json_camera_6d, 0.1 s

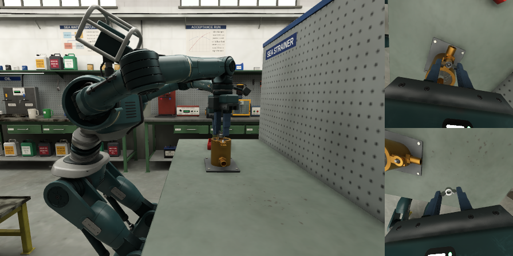R 98 10 690, -1 99 15, 46 14 -88, 37. L 128 20 968, 1 99 16, 99 -4 16, 37. Base. Camera 315, 0 -99 -16
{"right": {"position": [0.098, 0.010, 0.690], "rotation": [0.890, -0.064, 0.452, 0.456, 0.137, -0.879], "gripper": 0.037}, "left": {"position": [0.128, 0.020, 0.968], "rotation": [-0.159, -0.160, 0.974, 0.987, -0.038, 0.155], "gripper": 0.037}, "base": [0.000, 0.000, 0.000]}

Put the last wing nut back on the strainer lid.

{"right": {"position": [0.098, 0.010, 0.690], "rotation": [0.890, -0.064, 0.452, 0.456, 0.137, -0.879], "gripper": 0.026}, "left": {"position": [0.128, 0.020, 0.968], "rotation": [-0.182, -0.159, 0.970, 0.983, -0.041, 0.178], "gripper": 0.026}, "base": [0.000, 0.000, 0.000]}
